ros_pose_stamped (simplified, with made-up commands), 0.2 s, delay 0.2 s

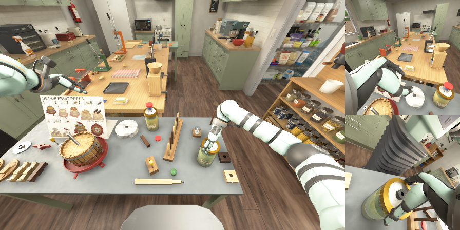R 415 -197 175, 0 0 -100, -73 69 1, 81, tips 12 -14 102, 18 93 103, 3 90 105. L 489 355 459, 41 -49 -77, -77 -64 0, 21, tips 13 -16 104, 13 -62 106, 5 -37 62. Base. Head 0 42. Camera 90 1 698, 72 0 -69, 0 -100 0
right_pose: {position: {x: 0.4146, y: -0.1974, z: 0.1753}, orientation: {x: 0.395, y: -0.919, z: -0.003, w: 0.001}}
right_gripper: {position: 0.0806}
right_thumb: {thumb_x: 0.0124, thumb_y: -0.0139, thumb_z: 0.1020}
right_index: {index_x: 0.0177, index_y: 0.0930, index_z: 0.1027}
right_middle: {middle_x: 0.0032, middle_y: 0.0899, middle_z: 0.1050}
left_pose: {position: {x: 0.4895, y: 0.3553, z: 0.4589}, orientation: {x: 0.852, y: -0.398, z: 0.308, w: 0.143}}
left_gripper: {position: 0.0206}
left_thumb: {thumb_x: 0.0125, thumb_y: -0.0164, thumb_z: 0.1045}
left_index: {index_x: 0.0128, index_y: -0.0624, index_z: 0.1058}
left_middle: {middle_x: 0.0053, middle_y: -0.0368, middle_z: 0.0622}
base: {forward: 0.0000, left: 0.0000, turn_left: 0.000}
head: {pan: -0.001, tilt: 0.732}

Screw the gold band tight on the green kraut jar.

right_pose: {position: {x: 0.4144, y: -0.1975, z: 0.1739}, orientation: {x: 0.379, y: -0.926, z: -0.002, w: 0.002}}
right_gripper: {position: 0.0752}
right_thumb: {thumb_x: 0.0124, thumb_y: 0.0041, thumb_z: 0.1059}
right_index: {index_x: 0.0173, index_y: 0.0784, index_z: 0.1074}
right_middle: {middle_x: 0.0032, middle_y: 0.0813, middle_z: 0.1063}
left_pose: {position: {x: 0.4895, y: 0.3551, z: 0.4590}, orientation: {x: 0.852, y: -0.398, z: 0.308, w: 0.143}}
left_gripper: {position: 0.0208}
left_thumb: {thumb_x: 0.0124, thumb_y: -0.0162, thumb_z: 0.1045}
left_index: {index_x: 0.0128, index_y: -0.0621, index_z: 0.1058}
left_middle: {middle_x: 0.0053, middle_y: -0.0369, middle_z: 0.0618}
head: {pan: -0.003, tilt: 0.731}
